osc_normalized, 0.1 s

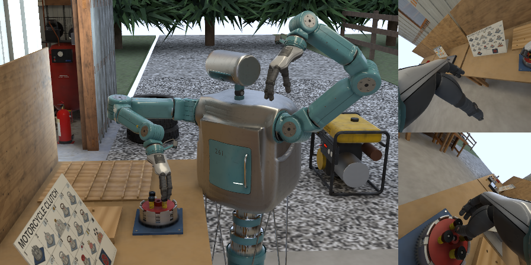R 462 -43 120, 5 7 -100, 57 82 8, 26, tips 15 26 125, 24 67 125, 6 67 125. L 325 306 496, 0 0 -100, -100 0 0, 96, tips 15 12 123, 21 -106 124, 4 -106 125. Base. Camera 1563 1000 776, -75 -60 -28, -63 78 0

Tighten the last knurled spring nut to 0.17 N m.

[-0.003, -0.021, 0.004, 0.001, 0.000, 0.089, 0.46, 0.000, 0.000, 0.000, 0.000, 0.000, 0.000, 0.000, 0.000, 0.000, 0.000, 0.000, 0.000, 0.000, 0.000, 0.000, -1.00, 0.000, 0.000, 0.000, 0.000, 0.000, 0.000, 0.000, 0.000, 0.000, 0.000, 0.000, 0.000]
